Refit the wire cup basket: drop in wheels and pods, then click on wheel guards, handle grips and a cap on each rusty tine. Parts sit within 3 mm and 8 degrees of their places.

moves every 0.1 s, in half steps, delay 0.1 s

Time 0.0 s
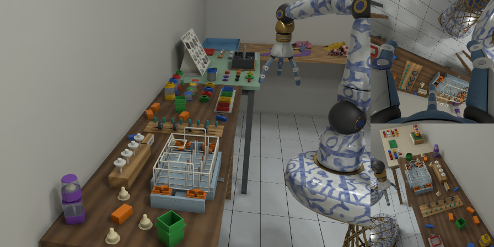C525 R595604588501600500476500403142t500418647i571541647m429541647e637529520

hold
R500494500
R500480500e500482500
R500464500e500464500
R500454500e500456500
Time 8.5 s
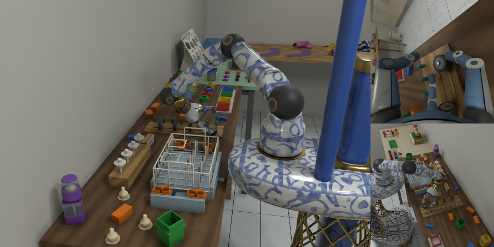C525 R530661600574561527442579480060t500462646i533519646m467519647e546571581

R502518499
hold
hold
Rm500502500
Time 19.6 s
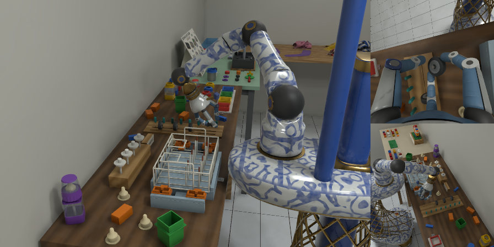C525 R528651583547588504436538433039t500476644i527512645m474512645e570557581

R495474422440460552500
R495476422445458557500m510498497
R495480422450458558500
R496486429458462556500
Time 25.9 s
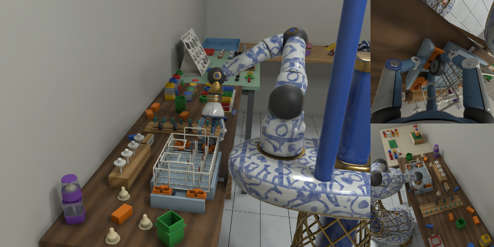C525 R525658556492593464482463409038t500476644i527512645m474512646e604565583

R500500500508500498500
R500500500508500498500
R499500498509500500500
R501500497507500501500
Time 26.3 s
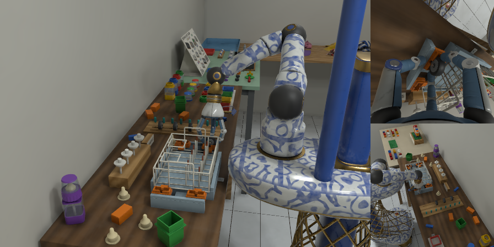C525 R525658555493595470481469407038t500476644i527512645m474512646e601561582

R500500500508500498500
R500500500508500498500
R500500500508500498500
R500498500506500499500
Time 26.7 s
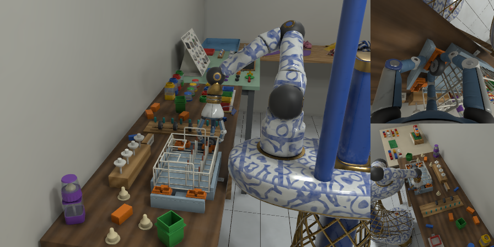C525 R525658555494597475481475405038t500476644i527512645m474512646e599557580

R499500498506500499500
R501500497508500498500
R502500499508500498500
R500500500509500500500
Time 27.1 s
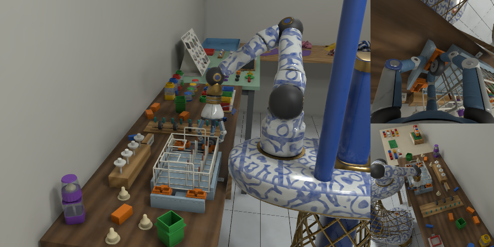C525 R525658555495598481481480404038t500476644i527512645m474512646e597554579

R500500500507500501500
R499500498506500499500
hold
hold
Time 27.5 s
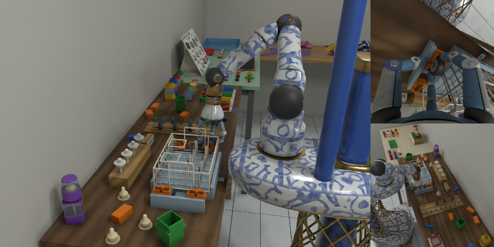C525 R525658555496599485481484403038t500476644i527512645m474512646e595552578

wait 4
Rm509498497
Rt500496502i494501499m505500499
Rt500490502i501504500m498504500
Rt500487502i505507501m494507501
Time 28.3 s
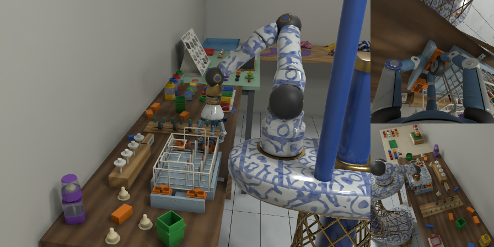C525 R525658555496599485481484403041t500474645i527513646m474512646e594552578

Ri506506501m493507501
Ri506506501m494506501
Ri503502501m495505501
Rm499501500
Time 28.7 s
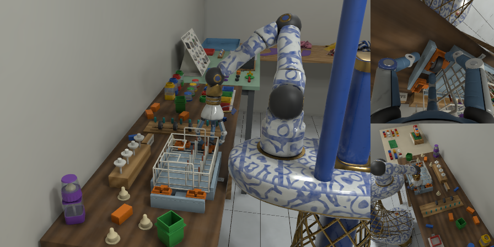C525 R525658555496599485481484403060t500463646i533519647m467520647e595552578

Ri499500500
Rm501499500
Rm501499500
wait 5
R501480506i499499500
R500460516500506500500t500503500i495496499m505497499
R489460541501528497500t500501501i498499500m502499500
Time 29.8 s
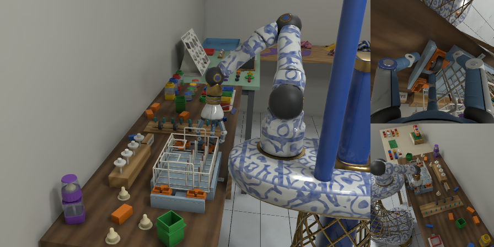C525 R525655556496599485480485403059t500463646i532519647m467519647e597550576

R475470565503554494500t500502500i496498499m504497499
R463482581503572494500t500499500i501501500m499500500
R459492590504582495500
R457498594504588495500
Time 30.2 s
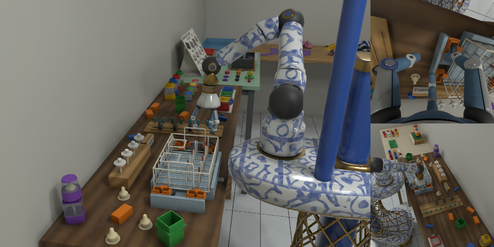C525 R519649571494599489441488420054t500464646i530518646m470517646e592546574

R457500594504590495500
R458500593503588498500t500501500
R459500590503584501500
R461504582504578502500
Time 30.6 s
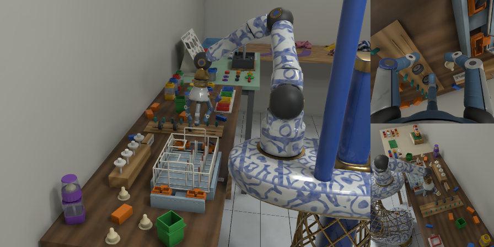C525 R510649591492600496404491473056t500464646i531518646m469518646e582547575

R466510570504568502500
R478520547504546502500
R489528525501524502500
R496520509501510502500
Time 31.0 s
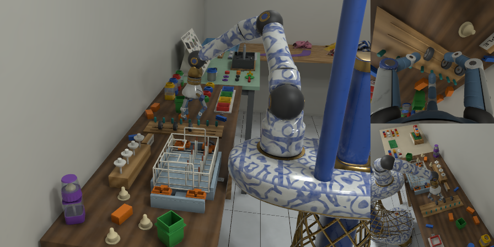C525 R504652605490599501402490516056t500464646i531518646m469518646e576550578

hold
hold
hold
hold
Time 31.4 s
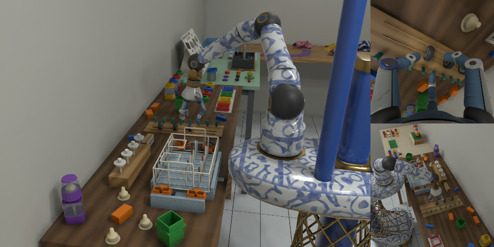C525 R504654605489599502402489518056t500464646i531518646m469518646e576550578

R501516502t500505500i496497500m504498500
R501532502
R499536503499500498500t500505500
R501532502t500504500i496498500m504498500
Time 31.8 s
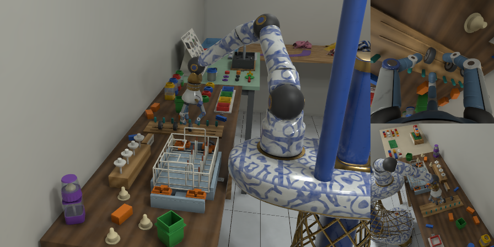C525 R504659606489599502402489518048t500469646i528516646m472516646e575552579

R500518500t500504500i496498500
Rt500504500i496498500m504498500
Rt500504500i496498500m504498500
Rt500504500i496498500m503498500
